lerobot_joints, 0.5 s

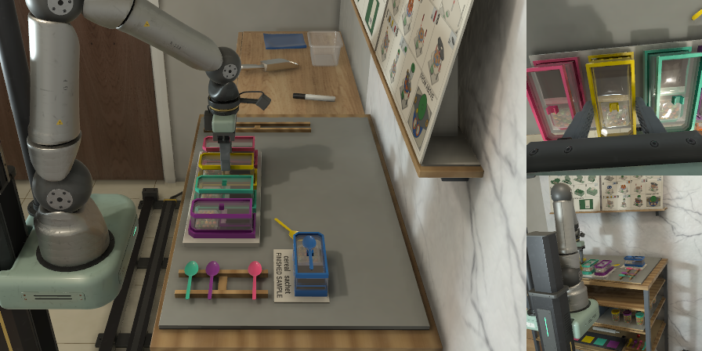R joints -9 2 18 125 -1 53 28, 362 163 85, 0 0 -100, 0 -100 0, 58. Torso joints 417. Base. Camera 457 -1049 799, -1 85 -53, 100 1 0
{"j1.pos": -9.2, "j2.pos": 2.1, "j3.pos": 18.0, "j4.pos": 125.1, "j5.pos": -0.8, "j6.pos": 52.9, "j7.pos": 27.7, "grip.pos": 52, "t1.pos": 417.2, "forward.pos": 0.0, "left.pos": 0.0, "turn_left.pos": 0.0}

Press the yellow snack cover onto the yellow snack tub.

{"j1.pos": -9.2, "j2.pos": 2.7, "j3.pos": 18.0, "j4.pos": 125.4, "j5.pos": -1.0, "j6.pos": 52.1, "j7.pos": 27.8, "grip.pos": 66, "t1.pos": 417.3, "forward.pos": 0.0, "left.pos": 0.0, "turn_left.pos": 0.0}
